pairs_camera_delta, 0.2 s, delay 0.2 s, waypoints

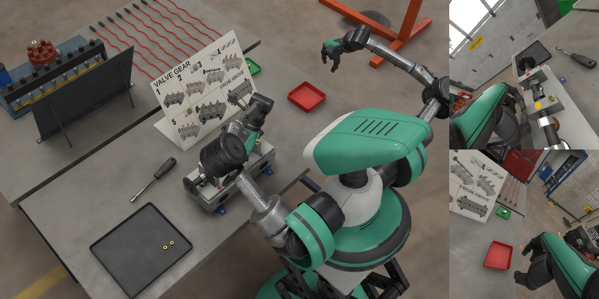R 385 -313 1679, 2 61 79, -43 -71 56, 22, tips 15 21 124, 16 72 125, 6 44 74, -10 40 66, -21 39 60. L 44 31 1547, 2 61 79, 62 -63 47, 2, tips 17 -35 106, 20 -58 108, 7 -45 63, -10 -43 56, -22 -42 51. Base. Camera 1404, -2 -61 -80

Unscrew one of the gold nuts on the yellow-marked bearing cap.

R: position x=+1 y=+0 z=-1 rotation rx=-0.1 ry=-0.4 rz=-0.5 thumb thumb_x=+0 thumb_y=+0 thumb_z=+0 index index_x=+0 index_y=+0 index_z=+0 middle middle_x=+0 middle_y=+0 middle_z=+0 ring ring_x=+0 ring_y=+0 ring_z=+0 little little_x=+0 little_y=+0 little_z=+0 | L: position x=-2 y=+1 z=-1 rotation rx=+0.4 ry=+24.1 rz=+31.5 grip=+6 thumb thumb_x=+0 thumb_y=+4 thumb_z=+1 index index_x=+0 index_y=-5 index_z=+0 middle middle_x=+0 middle_y=+1 middle_z=+4 ring ring_x=+0 ring_y=+1 ring_z=+3 little little_x=+0 little_y=+1 little_z=+2 | base forward=+0 left=+1 turn_left=+0.0
